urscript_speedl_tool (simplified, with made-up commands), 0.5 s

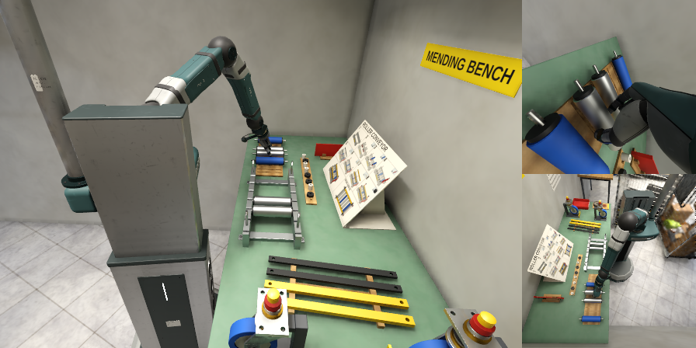R 61 609 1226, 42 90 -8, 5 6 100, 20, tips 15 22 124, 15 70 125, 7 44 67. Base. Camera 654, 1 52 86, 100 -2 0

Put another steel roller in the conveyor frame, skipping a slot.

speedl(in_tool([-0.056, -0.110, -0.103, 0.12, -0.02, -0.08]), a=5)
rq_move(242)
set_thumb([0.000, 0.000, 0.000])
set_index([0.000, 0.000, 0.000])
set_middle([0.000, 0.002, -0.007])
set_base([0.000, 0.000, 0.000])
